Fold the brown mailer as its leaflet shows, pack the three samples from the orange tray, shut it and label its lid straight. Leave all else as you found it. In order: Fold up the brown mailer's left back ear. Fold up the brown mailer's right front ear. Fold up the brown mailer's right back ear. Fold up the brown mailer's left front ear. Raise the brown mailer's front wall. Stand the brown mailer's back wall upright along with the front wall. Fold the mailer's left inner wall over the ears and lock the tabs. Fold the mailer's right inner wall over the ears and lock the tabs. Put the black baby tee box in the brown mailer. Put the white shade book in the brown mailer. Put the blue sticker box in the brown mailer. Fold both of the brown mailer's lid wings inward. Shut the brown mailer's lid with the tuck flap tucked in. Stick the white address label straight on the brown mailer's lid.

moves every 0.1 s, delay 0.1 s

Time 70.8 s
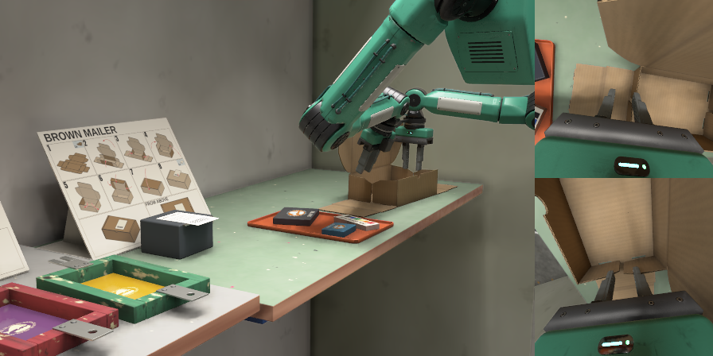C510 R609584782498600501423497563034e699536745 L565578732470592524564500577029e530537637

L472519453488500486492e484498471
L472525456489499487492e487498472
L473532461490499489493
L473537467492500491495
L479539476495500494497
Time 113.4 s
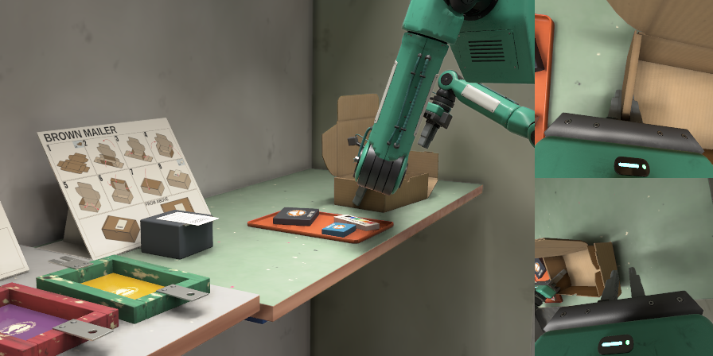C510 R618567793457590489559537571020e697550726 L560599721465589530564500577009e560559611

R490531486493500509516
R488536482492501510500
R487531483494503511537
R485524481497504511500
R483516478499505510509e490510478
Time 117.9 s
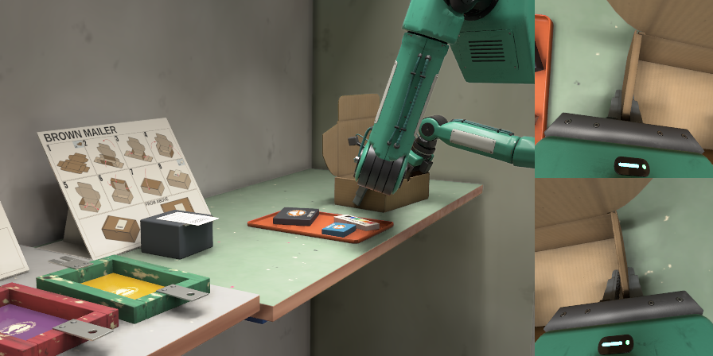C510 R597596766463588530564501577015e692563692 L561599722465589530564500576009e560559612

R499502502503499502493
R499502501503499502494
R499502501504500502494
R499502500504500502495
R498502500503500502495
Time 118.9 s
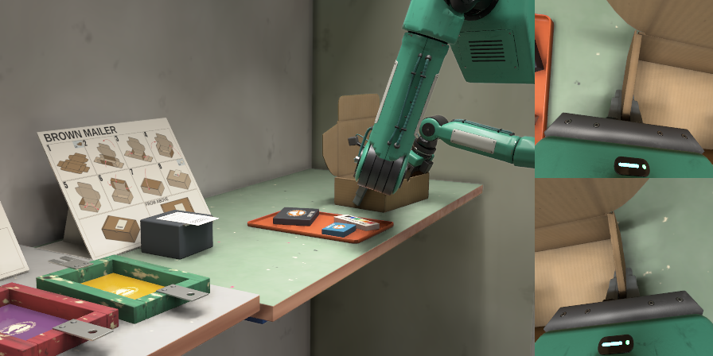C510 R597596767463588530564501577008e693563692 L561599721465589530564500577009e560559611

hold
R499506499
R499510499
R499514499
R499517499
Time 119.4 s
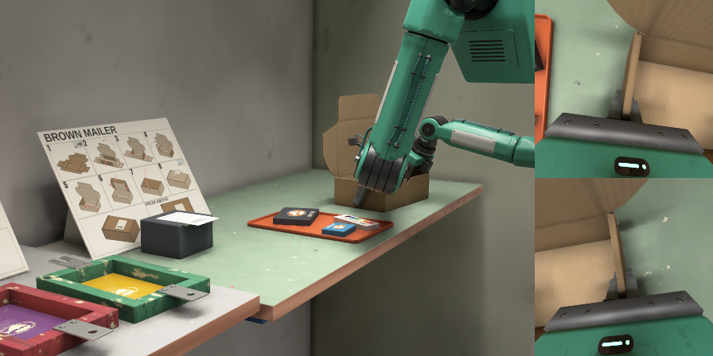C510 R597596767463588530564501577008e693562692 L561599721465589529564500577009e560559612

R499518499
hold
hold
hold
R500521499503500501509
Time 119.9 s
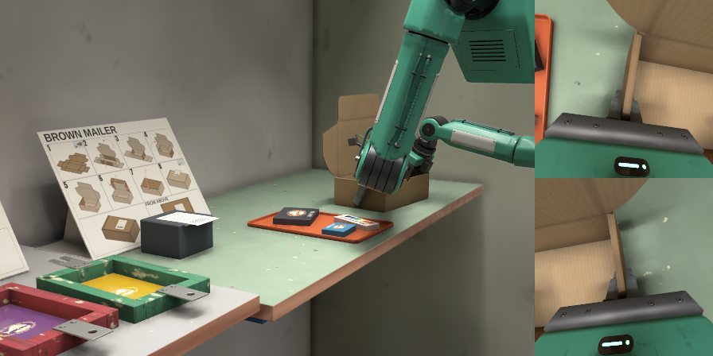C510 R597596767463588530564501577008e693562692 L561599721465589529564500577009e560559612

R500524499504500501500
R500526500504500500500
R500526499504499499509
R500525499505499499500
R500525498505500499500
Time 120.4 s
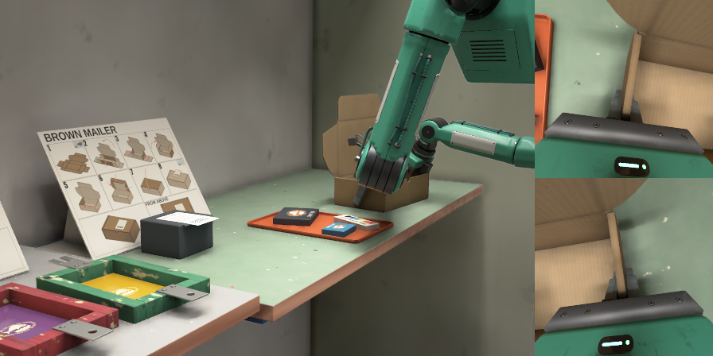C510 R597598767464587532563498578011e693562692 L561599721465589529564500577009e560559612

R500526498
R500526497504501500509
R499501500500500500500 L499501500500500500500
hold
hold
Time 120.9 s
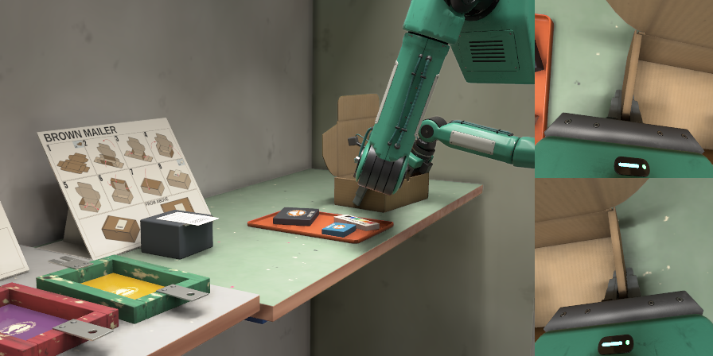C510 R597598768465588530562498578011e692563693 L560599722465589529564500577009e560559612

hold
hold
R500502498502500501519 L500502497500500499521
hold
hold
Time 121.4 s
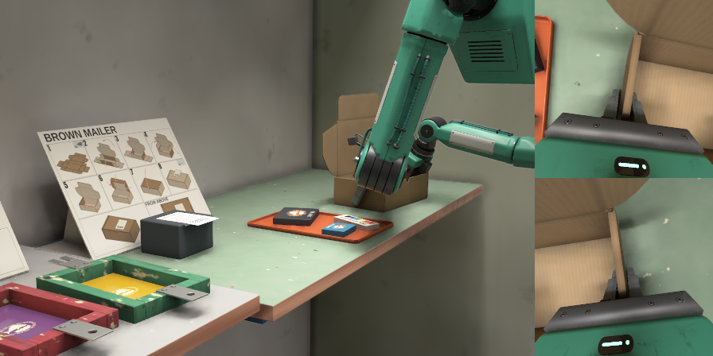C510 R597597768464588531562498578030e693562692 L560599722465589529564500577030e560559612

hold
hold
R500501498501501502500 L499499500501501502500
R499498498501502504500 L497494501503501503500
R501482495499502502500 L500479499501501501500
R505461491497501498500 L505463494497500496500
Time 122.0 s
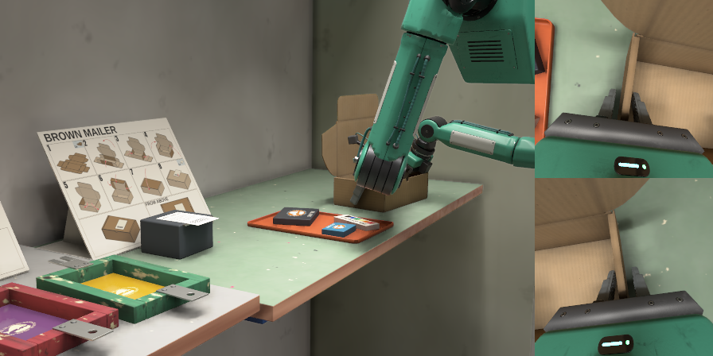C510 R597597768463587532564498577030e693563692 L560598722464588531565500576030e560559612

R511450493495500495500 L505456490495501494500
R517453497494500493500 L500460485494503494500e491494520
R525460505494500493500 L491470478495506495500
R533466512494500494500 L481480471495509497500
R538472516495500494500 L473490464496511498500
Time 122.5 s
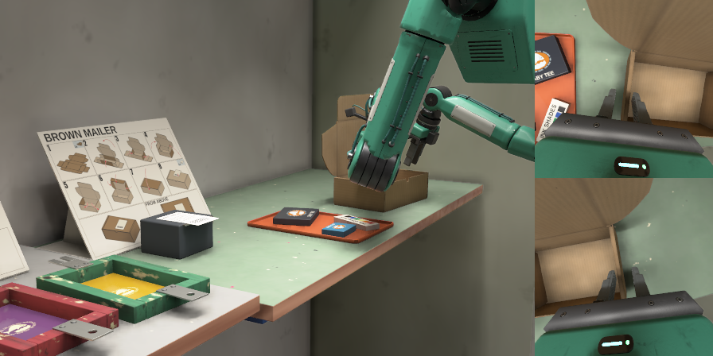C510 R605575767471592525564499577030e692561699 L560578716473593526568500573030e555557613

R538476517496500495500 L468495461496512498500
R530483514496500496500 L467498460496513499500
R520490509 L467499462497513499540
R510496504499500498500 L470501468497514499540
R504499500 L473502475496515498540
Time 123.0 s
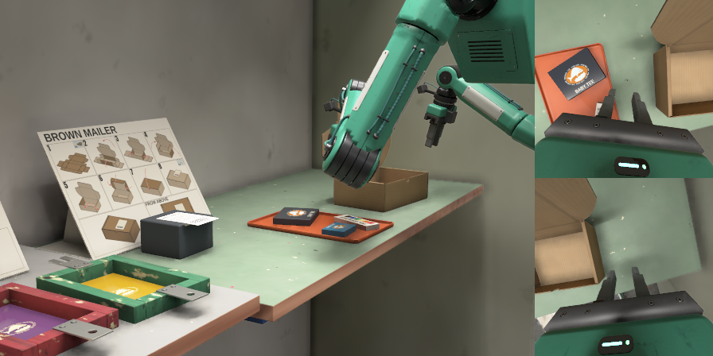C510 R622564775478596518564500577030e697558709 L545574697481595524583503556040e540551593

L477504483496516498540
R500501499 L480505489496517499529
L482506492496517499500
L482506493496517498500
L482506493495517498500
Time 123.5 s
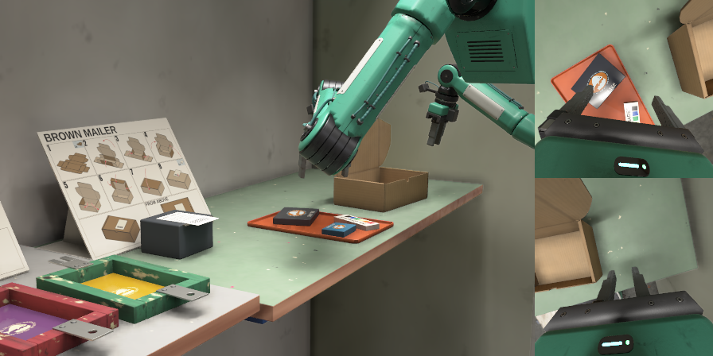C510 R623564776479596518564499577030e697558710 L533575689490597521596504528110e528542583

L482506493496518499500
L483509493496518499500
L483512493496517498500
L483516493496516498500
L484520493496515499500
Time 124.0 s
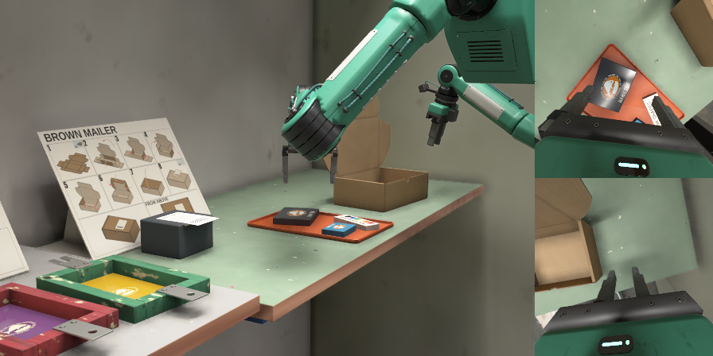C510 R623564776480596518564499577030e697558710 L524579687499599515600501495110e520535582

L487520494497511499500
L492517495499507500500
L496510497500504500500
hold
hold
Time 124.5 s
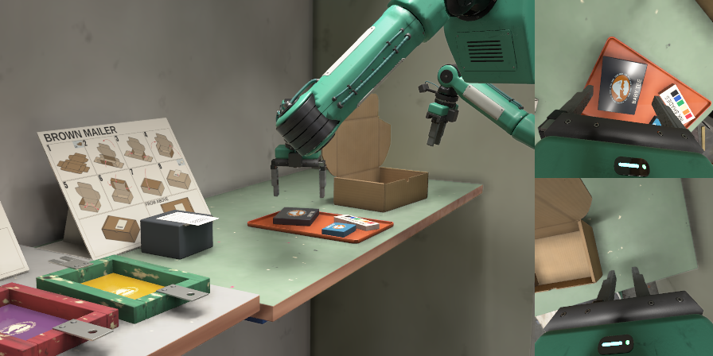C510 R623564776480596518564499577030e697558710 L518587685503599510597499476110e518533582

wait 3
R500500498 L500501497
hold
L500501498
hold
hold
L498510497
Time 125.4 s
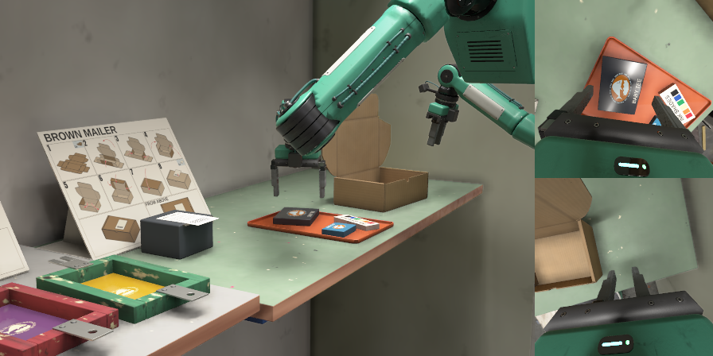C510 R623564776480596518564499577030e697558710 L518587684503599510597499476110e518533582

L497520496
L497526496
L497526497500500501500
L498521497
L499514497
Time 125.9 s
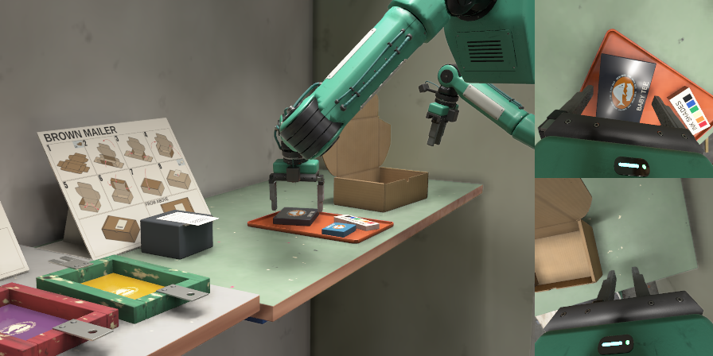C510 R623564776480596518564499577030e697558710 L517597684502600510597500476110e520535582

L500507498
hold
hold
L500500499500500500497
hold
hold
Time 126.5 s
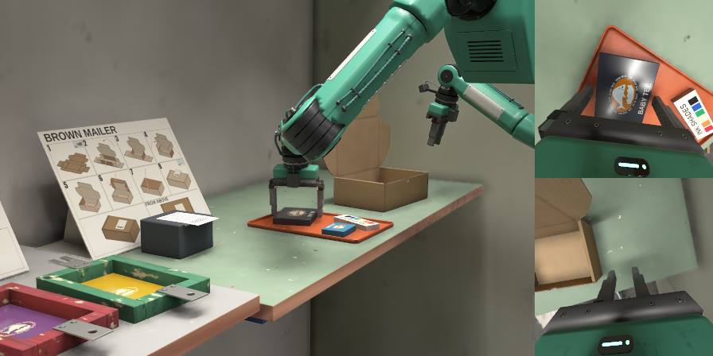C510 R623564776480596518564499577030e697558710 L517599684502600510597500476107e521536582

L500501498500499500497
hold
L499502498501500500497
hold
L500501498500500500497
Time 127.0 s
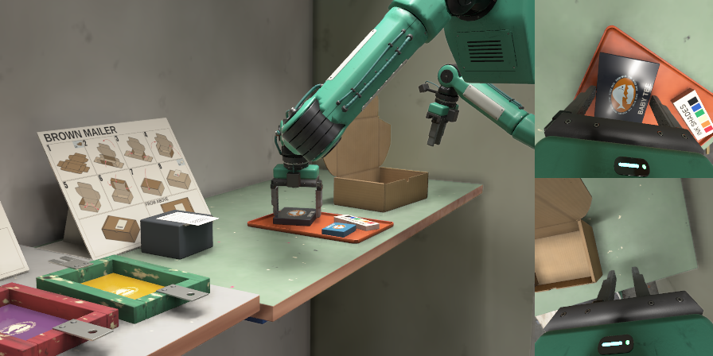C510 R623564776480596518564499577030e697558710 L517599683502599510597500477101e521536582

hold
L500501499500500500497
hold
L499501499500500500497
hold
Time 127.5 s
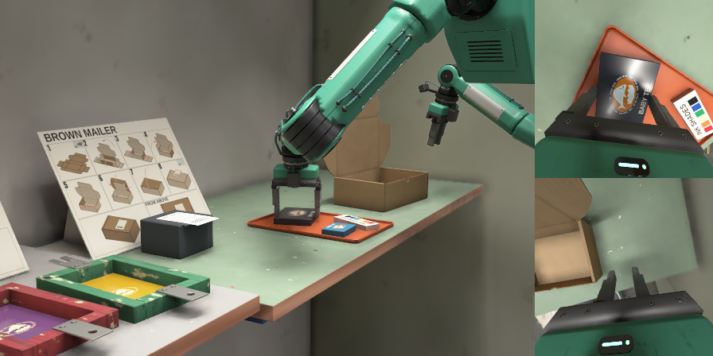C510 R623564776480596518564499577030e697558710 L517599683502600510597500477095e521536582

L500501498500500500497
hold
L500501498500500500497
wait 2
L500495499500500500497
L500487499
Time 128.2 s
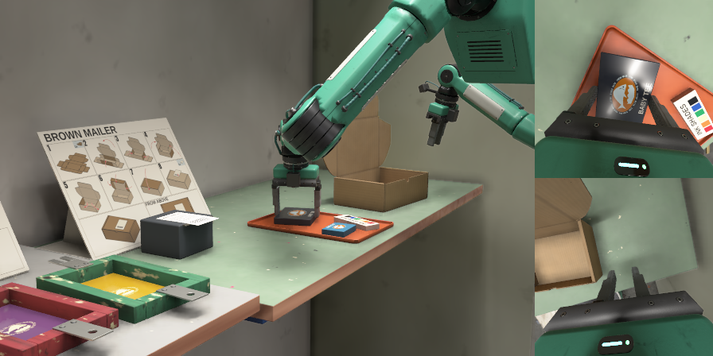C510 R623564776480596518564499577030e697558710 L517599683502600509597500477094e521536582

L501475499501499500500
L503467499501497499500
L509465501500492499500
L515468503499487500500
L518476505500483500500
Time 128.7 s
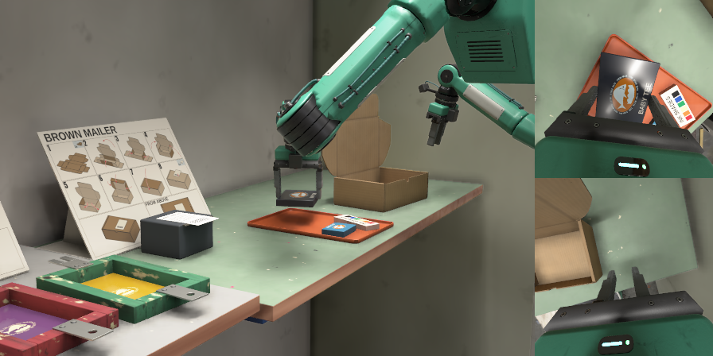C510 R623564776480596518564499577030e697558710 L519585684502599510598500482094e519533582

L518484505500481500500
L517491504500480500500
L517494504500481500500
L516496503500481500500
L516496503500481500500
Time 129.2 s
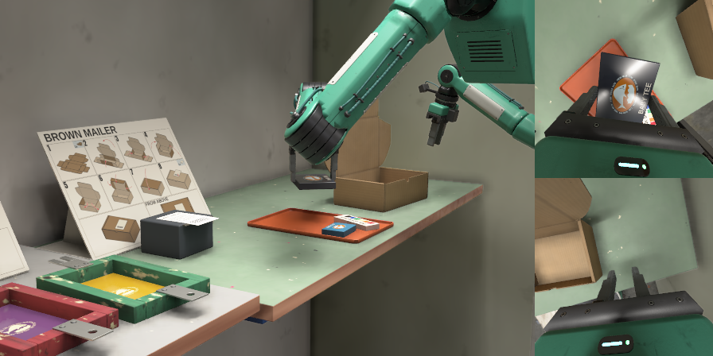C510 R623564776480596518564499577030e697558710 L528576687498599510599500516094e523538587

L516496504500481500500
L516496504500481500500
L517497505500481500500
L518498509500482500500
L522500519500484500500
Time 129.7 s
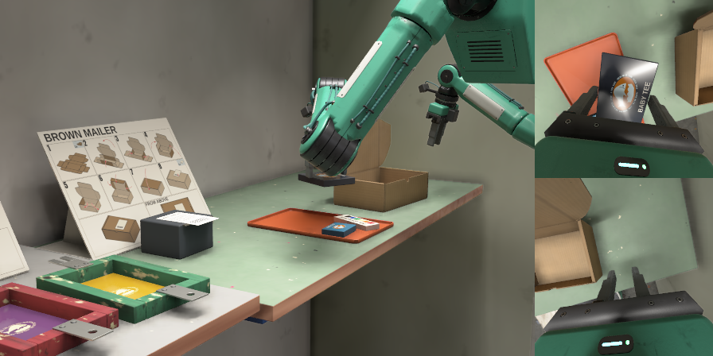C510 R623564776480596518564499577030e697558710 L537574690495599509587500550094e531546593

L526502529500485500500
L530504538500487500500
L532504543500488500500
L533504544500491500500
L534503543501493500500
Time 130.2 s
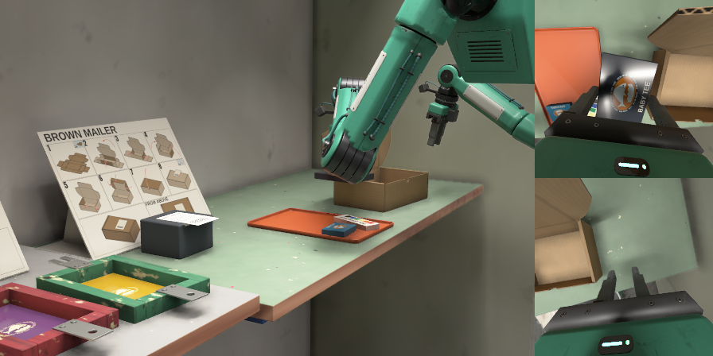C510 R623564776480596518564499577030e697558710 L553575710493600506569501573094e547553619

L535502543501496500500e525494558
L536501542501498500500e524490557
L536501541e525487556
L536501541
L535502540
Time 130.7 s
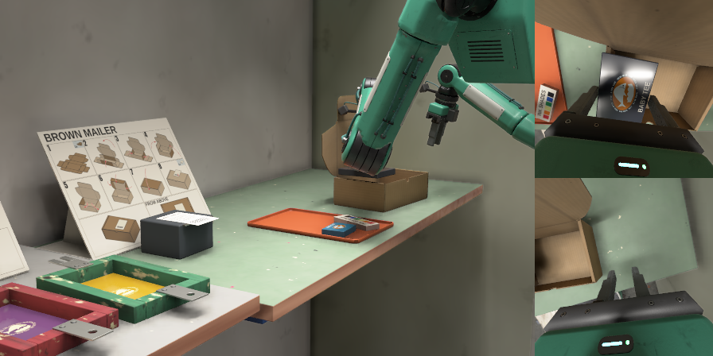C510 R623564776480596518564499577030e697558710 L570576731492600506564501576094e557551637

L533505537
L526517530
L517530522
L509540512
L503542504
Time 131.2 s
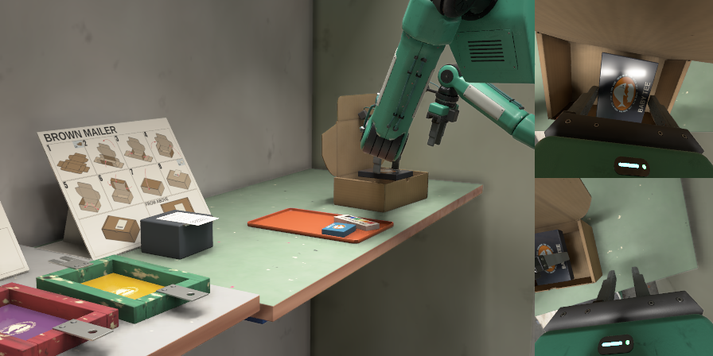C510 R623564776480596518564499577030e697558710 L586585751492600506565501576094e570546654

L500536499
L499526497
L499515498
L499508498500500500512
L499506498
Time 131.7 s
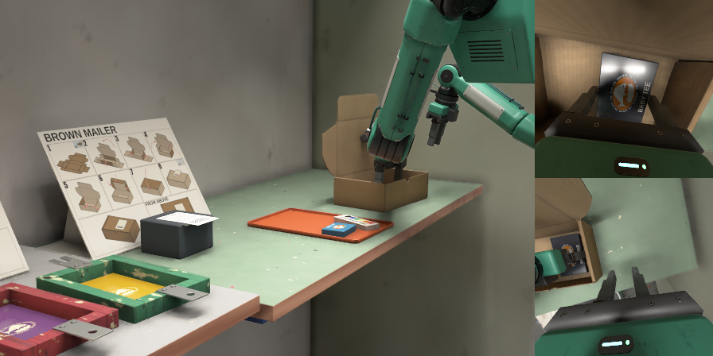C510 R623564776479596518564499577030e697558710 L586598752492600506565500576094e572547653

hold
hold
hold
hold
hold
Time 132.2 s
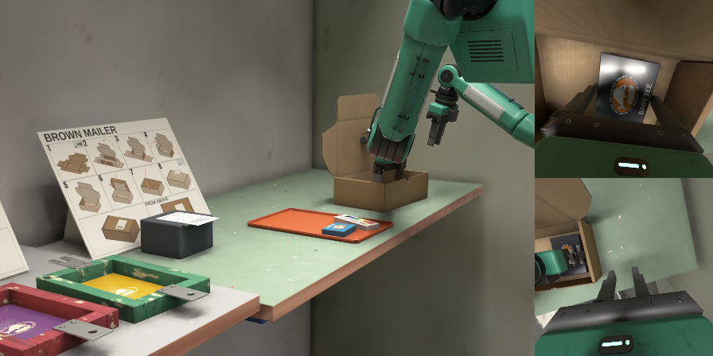C510 R623564776479596518564499577030e697558710 L586600751492600506565500576106e572547653

hold
L500493499
L500483498
L501470496e497490514
L501460491e495490513
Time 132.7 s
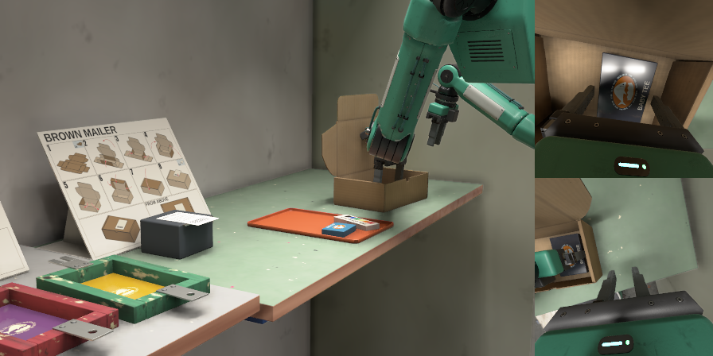C510 R623564776480596518564499577030e697558710 L586595751492600506565500576106e572547653

L499457483
L497462474
L490474465500501500500
L481485459500502500500
L474494455500502500500
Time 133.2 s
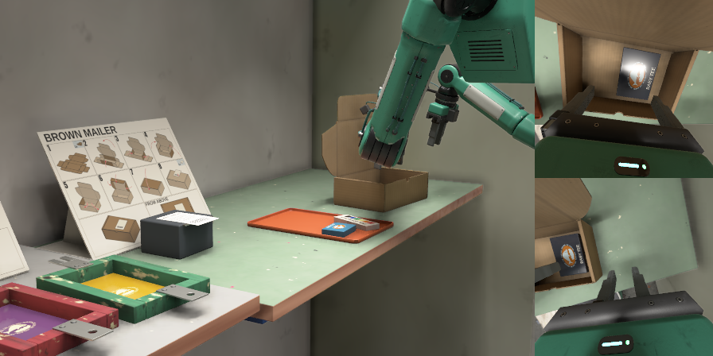C510 R623564776479596518564499577030e697558710 L584576739492599507565500576106e566549648

L470498453499502500500
L468500452499502500500e476504472
L468501453499502500500e476502470
L468501453499502500500e478500469
L469500453500503500500e479499469
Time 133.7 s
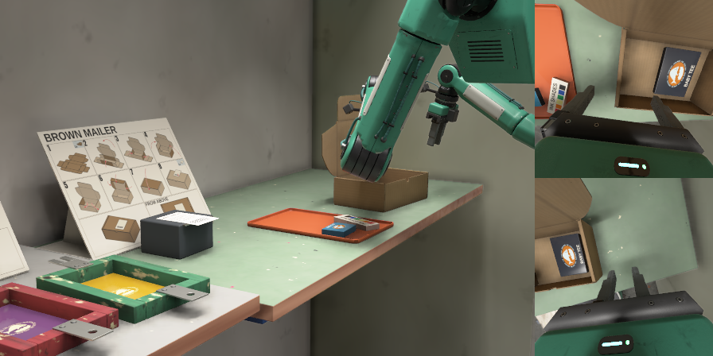C510 R623564776479596518564499577030e697557710 L566574713492599507569500573106e551554621

L469500453500503500500e480497468
L469500453e481495468
L472501453499503500500
L476504453500504500497
L484510453500506500500
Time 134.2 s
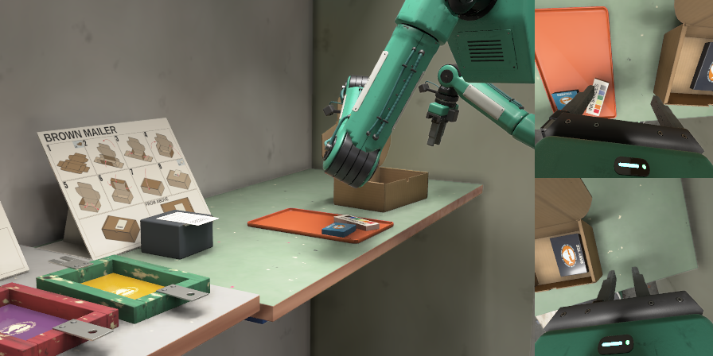C510 R623564776479596518564499577030e697558710 L553573691493599507573500569105e542553600

L493516453500509500497
L501524459500509500500
L505529467500508500497
L504527478499506500500
L502520488500503500497
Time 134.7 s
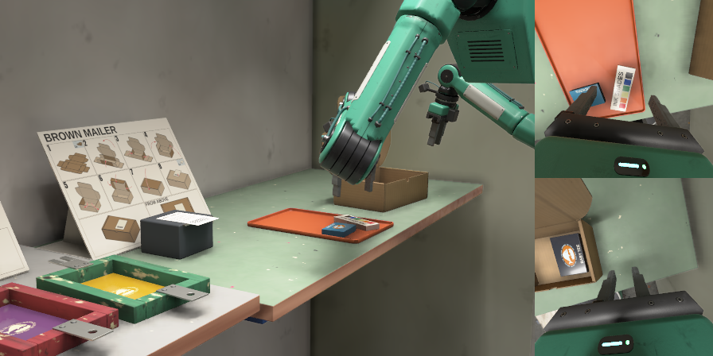C510 R623564776479596518564499577030e697558710 L551584670494599508582500557097e538546573

L501511495
L500504497500500500497
hold
L499501499500500500497
hold
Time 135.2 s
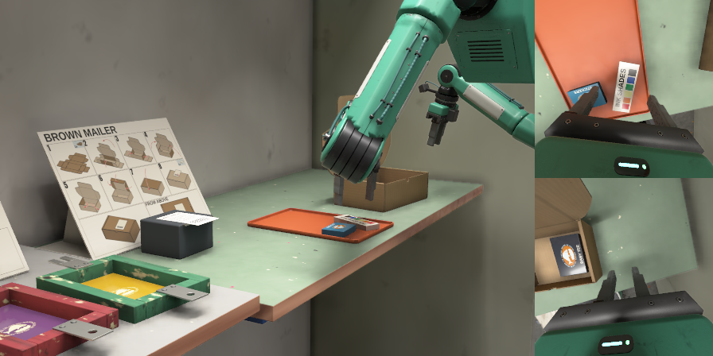C510 R623564776480596518564499577030e697557710 L551587669494599508583501556088e539545570

L500501499500500500497
L500501498
L500501498500500500497
hold
L500501498500500499497
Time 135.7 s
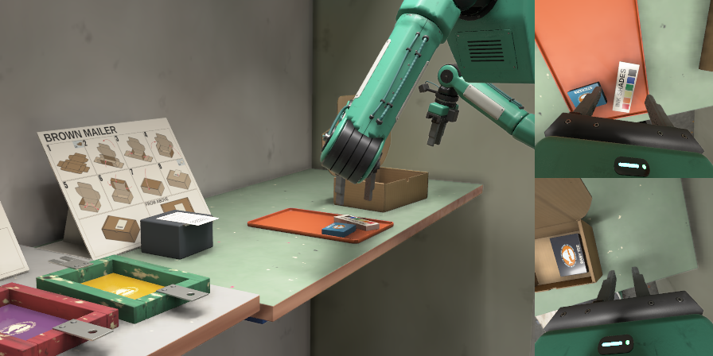C510 R623564776480596518564499577030e697558710 L551587669494599508583501556082e539545570

hold
L499502498501500500497
hold
L499501498500500500497
hold
